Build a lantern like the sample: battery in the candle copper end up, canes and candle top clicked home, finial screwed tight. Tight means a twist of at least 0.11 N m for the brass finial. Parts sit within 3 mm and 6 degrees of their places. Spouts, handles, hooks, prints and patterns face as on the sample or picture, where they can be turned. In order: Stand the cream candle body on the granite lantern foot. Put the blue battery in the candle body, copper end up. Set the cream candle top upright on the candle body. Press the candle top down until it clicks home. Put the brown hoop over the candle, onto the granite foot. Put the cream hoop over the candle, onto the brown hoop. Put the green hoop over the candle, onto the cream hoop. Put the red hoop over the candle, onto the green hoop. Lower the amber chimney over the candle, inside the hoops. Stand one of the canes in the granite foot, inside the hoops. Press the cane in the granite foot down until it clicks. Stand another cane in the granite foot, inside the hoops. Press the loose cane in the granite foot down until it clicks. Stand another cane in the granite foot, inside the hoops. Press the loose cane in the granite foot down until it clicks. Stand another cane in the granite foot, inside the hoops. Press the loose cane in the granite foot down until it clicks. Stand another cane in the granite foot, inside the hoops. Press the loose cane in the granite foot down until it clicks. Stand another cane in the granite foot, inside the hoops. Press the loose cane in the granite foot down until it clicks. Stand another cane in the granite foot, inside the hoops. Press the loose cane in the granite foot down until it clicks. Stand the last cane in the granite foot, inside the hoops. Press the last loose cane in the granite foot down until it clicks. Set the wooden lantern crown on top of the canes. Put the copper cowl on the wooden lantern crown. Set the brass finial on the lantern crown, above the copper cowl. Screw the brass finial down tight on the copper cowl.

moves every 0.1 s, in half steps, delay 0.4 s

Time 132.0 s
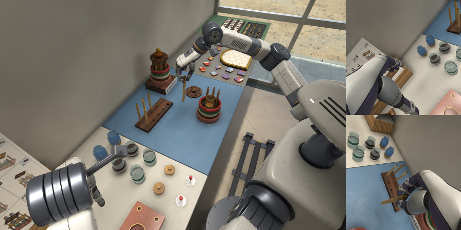C547 R517624421499600501401500484005t515536625i524558625m506554625r490541564l479539558e618609435 L445616295500600500569500428096t515512623i521394624m504394625r487393622l472396602e485620219

R606504510
R595518509
R569536507
R538554505
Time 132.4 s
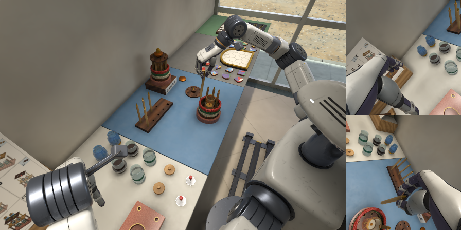C547 R539621424499600501401500484005t515536625i524558625m506554625r490541564l479539558e637611436 L445616295500600500569500428096t515512623i521394624m504394625r487393622l472396602e485620219

R513558501
R500552500
R498532501e510506497
R500514500
